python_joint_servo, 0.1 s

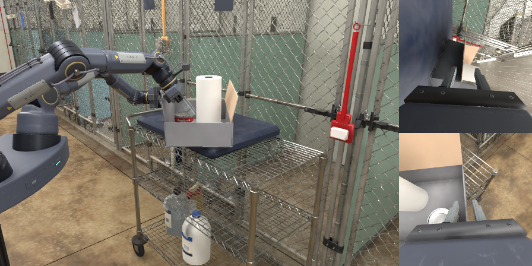R joints -40 76 17 37 -61 62 -121, 627 234 1065, 60 4 -80, 7 -100 0, 32. L joints 69 60 -3 47 91 90 -26, 470 683 1017, 95 -31 8, -1 21 98, 44. Torso joints 573. Camera 758 -886 1371, -9 94 -33, 100 9 0
right.servo_j([-0.706, 1.322, 0.292, 0.651, -1.067, 1.090, -2.104])
right.gripper.move(0.032)
left.servo_j([1.207, 1.054, -0.059, 0.825, 1.592, 1.570, -0.446])
left.gripper.move(0.044)
torso.move(0.573)

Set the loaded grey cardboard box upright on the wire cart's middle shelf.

right.servo_j([-0.700, 1.344, 0.288, 0.636, -1.068, 1.078, -2.107])
right.gripper.move(0.029)
left.servo_j([1.190, 1.057, -0.057, 0.827, 1.593, 1.549, -0.457])
left.gripper.move(0.041)
